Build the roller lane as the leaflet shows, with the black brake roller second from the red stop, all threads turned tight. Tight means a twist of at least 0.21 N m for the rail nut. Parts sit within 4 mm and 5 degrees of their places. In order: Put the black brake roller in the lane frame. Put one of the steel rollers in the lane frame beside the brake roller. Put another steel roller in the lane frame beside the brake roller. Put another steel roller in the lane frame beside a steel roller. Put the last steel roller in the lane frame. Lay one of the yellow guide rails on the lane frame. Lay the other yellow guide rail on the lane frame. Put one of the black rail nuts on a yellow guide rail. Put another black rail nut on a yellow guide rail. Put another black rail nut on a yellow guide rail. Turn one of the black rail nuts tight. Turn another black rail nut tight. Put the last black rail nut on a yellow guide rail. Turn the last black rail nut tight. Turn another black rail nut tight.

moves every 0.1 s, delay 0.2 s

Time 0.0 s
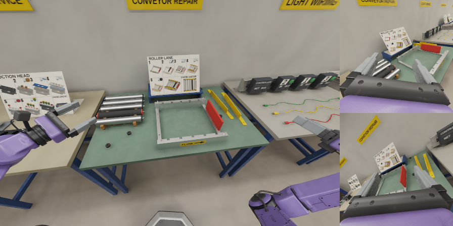C544 R629581326464507593586542531094e590636263 L417578335554507584577534447094e377603210

hold
R500497500 L500497500
R500490500e500491500 L500490500e500491500
R500481500e500482500 L500481500e500482500
R500475500e500475500 L500475500e500475500
R500475499e499475500 L500475499e500474499
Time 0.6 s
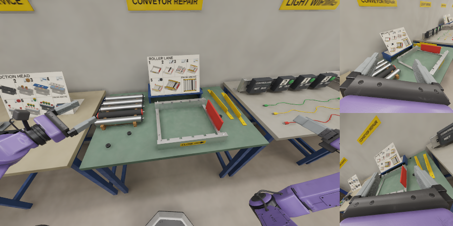C544 R629581326464507593586542531094e590637263 L417577335554507584577534447094e377604211

R500480500e498479499 L500480500e501478499
R500489500 L500489500
hold
hold
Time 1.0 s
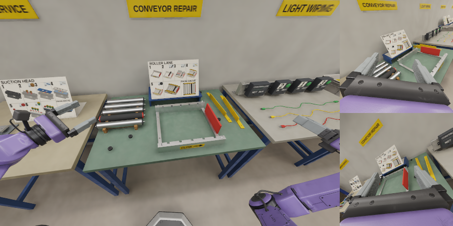C544 R629581326464507593586542531094e590636263 L417578335554507584577534447094e377603211

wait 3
R501498499
R502496498502500501500
R504492496503501503500
R507487494505502505500
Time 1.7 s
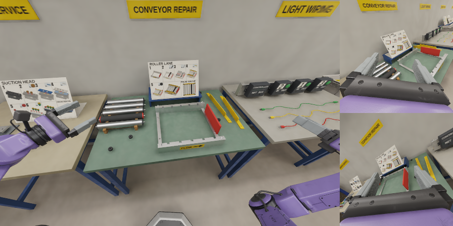C544 R629581326464507593586542531094e590636263 L417578335554507584577534447094e377603211

R509481492508502506500
R512477488510502508500
R514474485512502509500e495489521
R516471481514503511500e494486525
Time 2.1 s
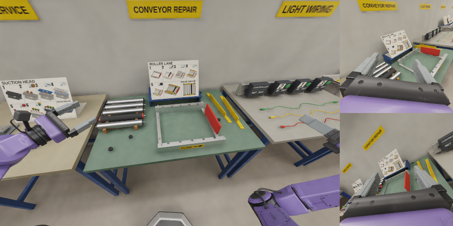C544 R631576324465498594584544532094e590634267 L417578335554507584577534447094e377603211

R517469478516503513500e492483528
R518469474518502515500e492481528
R520469470520501516500e492477530
R521471467522500518500e491473531
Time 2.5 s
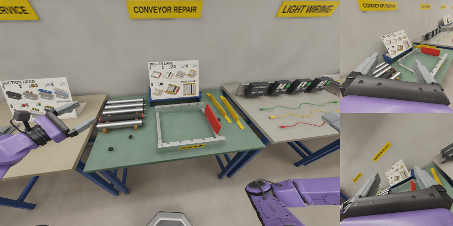C544 R637566317470477592578550538094e587629276 L417578335554507584577534447094e377603211

R521473464524499519500e490469532
R520477461526497520500e489465533
R520482460528496521500e488460533
R520488459530495522500e488456531
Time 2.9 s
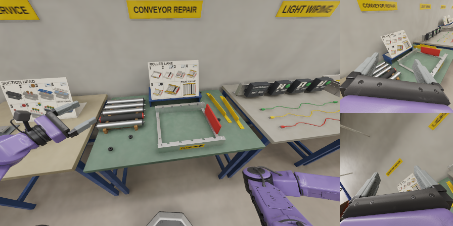C544 R644557306477451584568553550094e585622284 L417578335554507584577534447094e377603211

R521496459531495522500e487451529
R522506460532496523500e488447526
R522517464533497525500e488442523
R522530470534499527500e487439519
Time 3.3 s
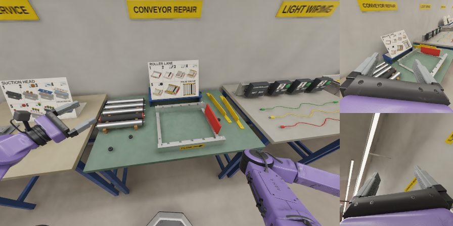C544 R651552292491420559551547572094e581607295 L417578335554507584577534447094e377603210

R519542480533500529500e488435514
R515551492532500532500e489434508
R507556508530499534500e491433502
R496556524529496535500e489433497
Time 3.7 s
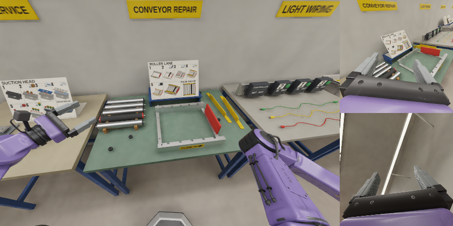C544 R659561280519404522537528589094e577586302 L417578335554507584577534447094e377603211

R486552540528492536500e489432491
R478544555528485537500e492430484
R476536567528476539500
R478531576530465542500e506432468
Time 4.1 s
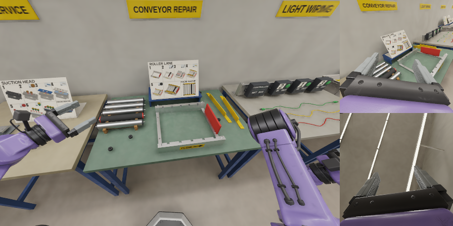C544 R658582286558419490526507596094e573562302 L417578335554507584577534447094e377603210

R482530578534457543500e515439463
R485531572537456543500e522450462
R486534561537460543500e527462463
R483537551535466543500e530472465
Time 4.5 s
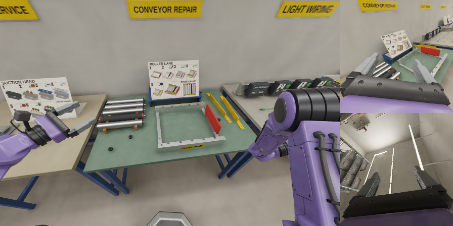C544 R651594312592462497492474596094e574538292 L417578335554507584577534447094e377603210

R479538543533472544500e531479467
R473538536531477546500e531484468
R467537530529482547500e531488469
R460534525527486548500e530492470
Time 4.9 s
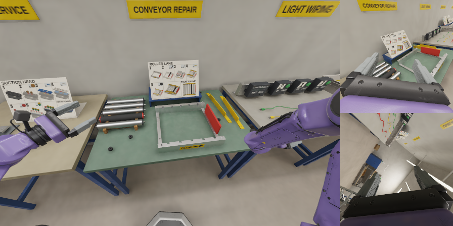C544 R644606333594506533481427566094e584527280 L417578335554507584577534447094e377603211

R455530521524489548500e529495471
R451526518520490548500e528497472
R448522514516492547500e527500473
R446517510513493546500e526502474
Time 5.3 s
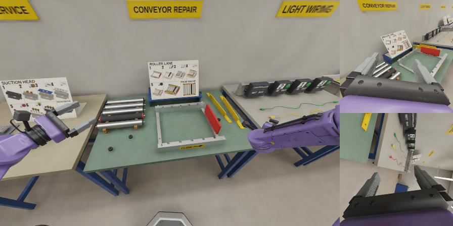C544 R628618344568541560526409533094e596523267 L417578335554507584577534447094e377603211

R445513506510495544500e524504476
R446508503507496541500e522505477
R447505500505496539500e520506479
R450502497502496536500e518506481
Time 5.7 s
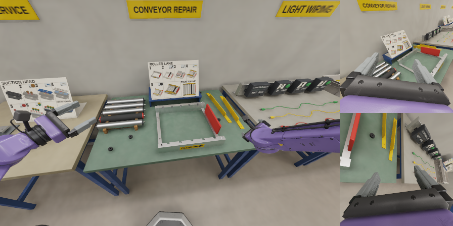C544 R611622348539557572565427523094e602523260 L417578335554507584577534447094e377603211

R453500495500496532500e517506483
R457498493499496529500e516507485
R462498492498497525500e514507487
R467497491497497522500e512507488
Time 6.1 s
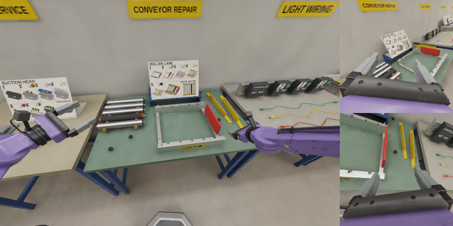C544 R592622349508564577589461524094e608525254 L417578335554507584577534447094e377603211

R472497491497497519500e510507490
R477497493497497515500
R482497494498498512500
R487497496498499508500
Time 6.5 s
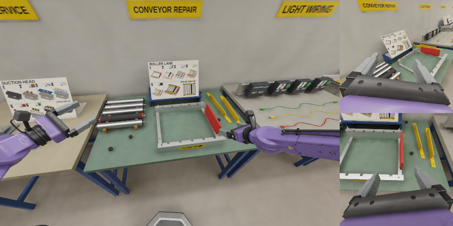C544 R579620346486565575595487528094e613527249 L417578335554507584577534447094e377603210

R492498497499499505500
hold
hold
hold
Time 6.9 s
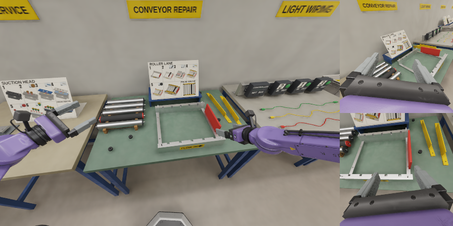C544 R574619344478564573595499530094e614528248 L417578335554507584577534447094e377603211

hold
B508500507
B521500521
R499502503 B536501537
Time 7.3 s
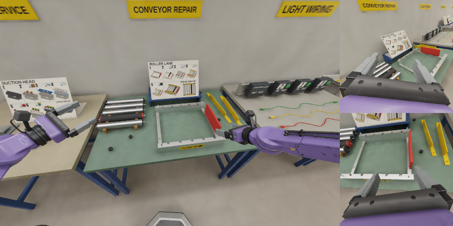C544 R574619344477564573595500530094e615529247 L417578335554507584577534447094e377603211

B547502548
R498503506 L498503506 B554503554
B555503553
B549502548
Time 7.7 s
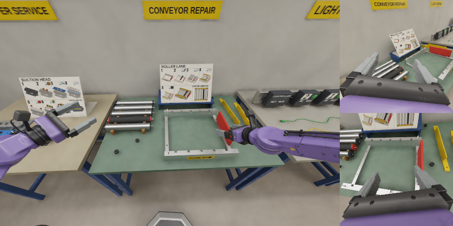C544 R574619344477564573595500530094e615529242 L417578335554507584577534447094e376603210

B538501537
B524501524
B511500508
R502498495 L502498496 B506500490
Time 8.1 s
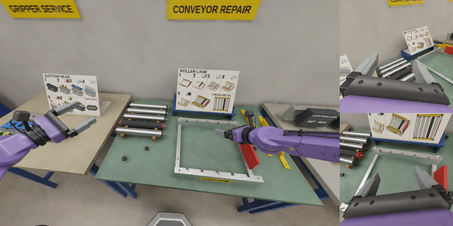C544 R574619344477565573595500530094e615528244 L417578334554507584577534447094e377603209

R502498496 B511500474
B519500460
R502503504 L502502506 B527499448
L502502507 B532498437
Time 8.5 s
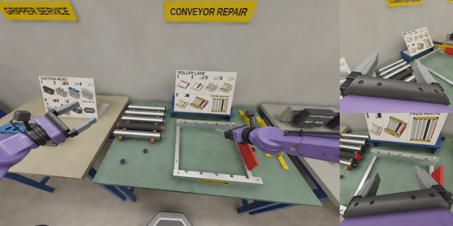C543 R574618345477564574595499530094e615529250 L417578335554506584577535447094e377603210

B536498431
B537498429
B537498429
B535498431
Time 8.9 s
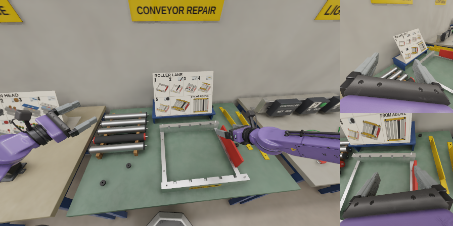C544 R574619344477564573595500530094e614529248 L418578335555507584577534447094e377603205

B532498438
B527499447
B521499461
B514500475
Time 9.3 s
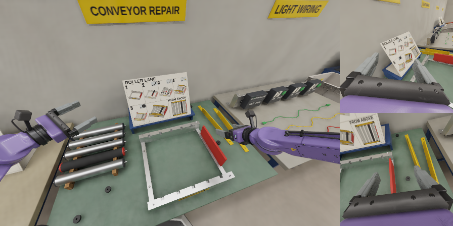C544 R574619344477564573595500530094e615529247 L418578335554507584577534447094e377603206

R499498498 L498499496 B506500489
R498498499
hold
hold
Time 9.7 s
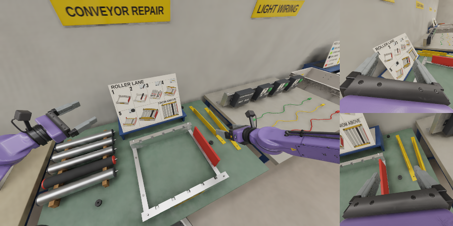C544 R574619344477564573595500530094e615529246 L417578335554507584577534447094e377603210

R500501501
hold
L500500500
hold
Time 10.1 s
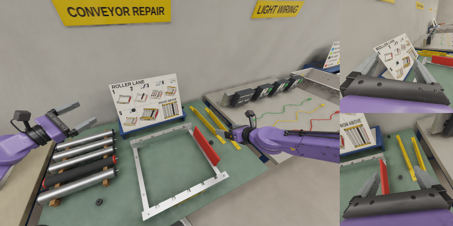C544 R574619344477564573595500530094e615529247 L417578335554507584577534447094e377603210

hold
hold
hold
L496510496497502501496
L490522491492505502487
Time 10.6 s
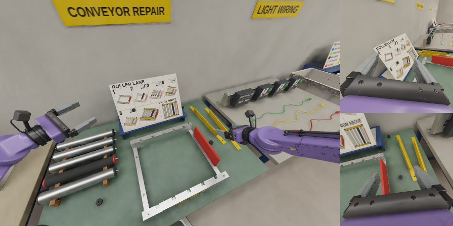C544 R574619344477564573595500530094e615529247 L417578335554507584577534447094e377603211

L482542483486510503500
L475557477480514504491
L470567473477516506500e498487492
L468570470476517508493e493478497
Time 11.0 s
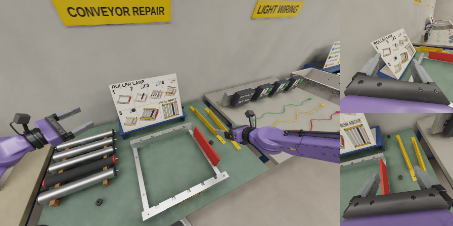C544 R574619344477564573595500530094e615529247 L413588331560518578572530438072e379604208

L467572469476517510500e489474503
L467572469476517511495e486472510
L467572469477517512500e485473516
L468569471479516512500e486476520
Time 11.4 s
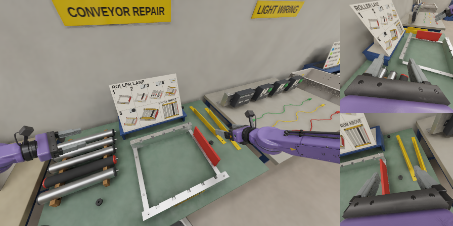C544 R574619344477564573595500530094e615529247 L403610322570540559558517420065e377599207

L476557478485512510500e489482519
L486542487491508507500
L494524494
hold
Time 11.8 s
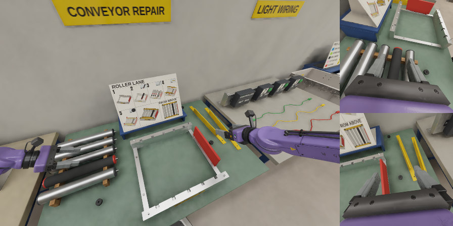C544 R574619344477564573595500530094e615529247 L393634312572561533540502408060e373590212

L499502499499500501500
L500500500
hold
hold
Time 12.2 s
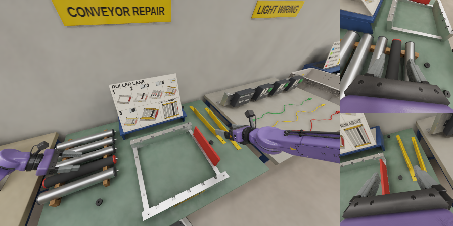C544 R574619344477564573595500530094e615529247 L391640310571564529537500407060e371589214

hold
L500504500499500502500
L499509500498500505500
L498518500496500510500
L497525500495500514500
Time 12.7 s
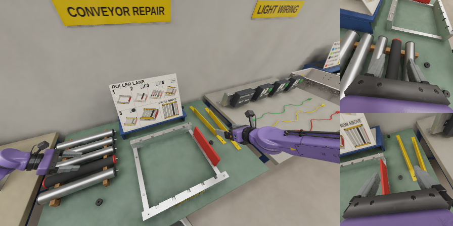C544 R574619344477564573595500530094e615529247 L391640310571565528537500407060e371589215

L497531499494500515500
L498534499495500513500
L499535499497500509500
L499534500
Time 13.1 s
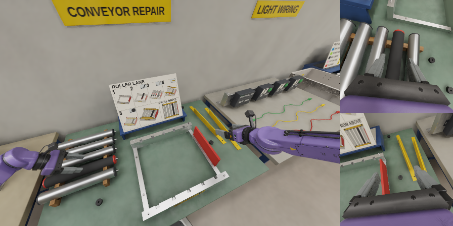C544 R574619344477564573595500530094e615529247 L390648310561576524537500407060e371587216

L499532500
L499529500
L500523500
L500516500
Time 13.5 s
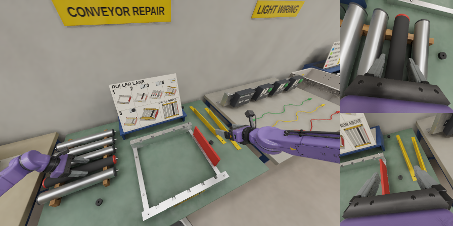C544 R574619344477564573595500530094e615529247 L390662310555581522537500407060e370588221

L500508500
L500504500
hold
hold
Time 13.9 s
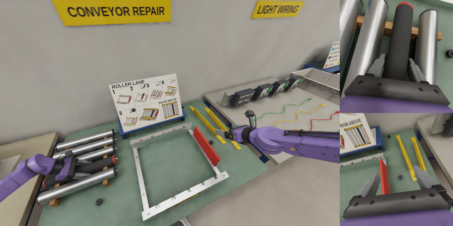C544 R574619344477564573595500530094e615529247 L390667310555581522537500407060e369588222

L500500500
L500500500500500500473
hold
hold
hold
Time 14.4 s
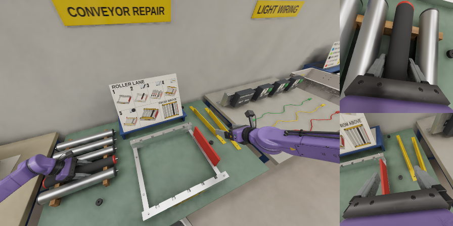C544 R574619344477564573595500530094e615529247 L390667310554581522537500407054e369588222

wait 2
L500492500
L500481500
L501462501
L506448501500498500500
L520443504500494500500
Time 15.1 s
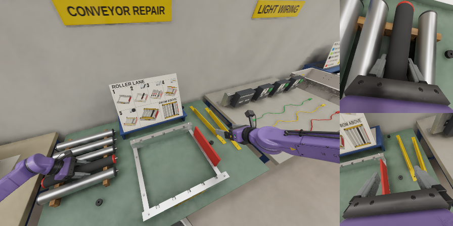C544 R574619344477564573595500530094e616529247 L390664310555581522537500407054e370588221

L536452507499489499500e504498486
L550469510499484499500e503498492
L558485511499482499500e502501497
L561493512499481499500e500503504
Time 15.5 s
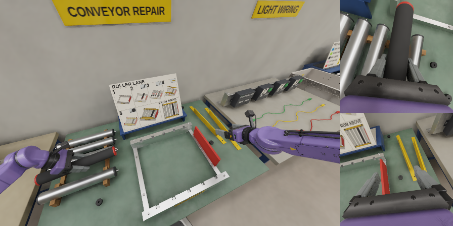C544 R574619344477564573595500530094e615529247 L398648312552581527546499411054e371588215

L562494513499481499500e496499513
L562495514499481498500e493497523
L562495516499481498500
L561495518500481498500
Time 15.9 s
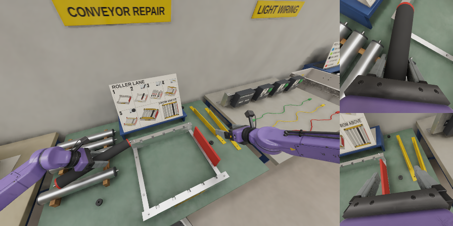C544 R574619344477564573595500530094e615529247 L419646317544582537567497426054e371588216

L561495520500481499500
L560496521500481499500
L559496523499481499500
L558496524500481499500
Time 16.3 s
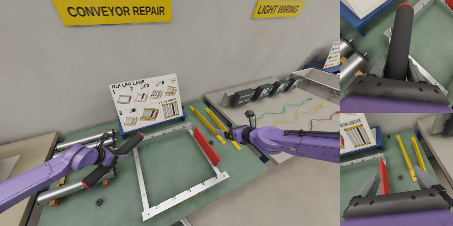C544 R574619344477564573595500530094e615529247 L443646324533582547586495448054e367582240

L558495525500481498500e535470595
L560495522500481498500e548479589
L561495519500481498500e557488580
L563495515500481498500
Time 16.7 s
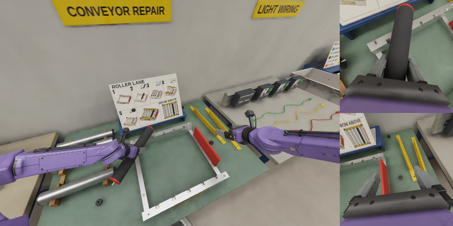C544 R574619344477564573595500530094e615528247 L460646332523582553595493469054e374572267

L563495511501481498500
L564495506501481498500
L563495502501481498500
L563495498500482498500
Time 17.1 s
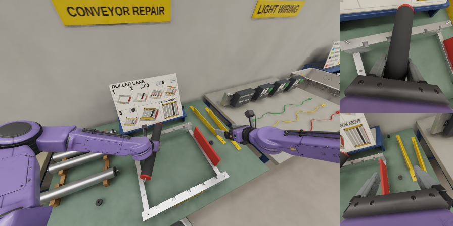C544 R574619344477564573595500530094e615528247 L482646338510582557599491494054e396569294

L563495495500482497500
L562496493500482497500
L560498492501483498500
L551504492501486498500
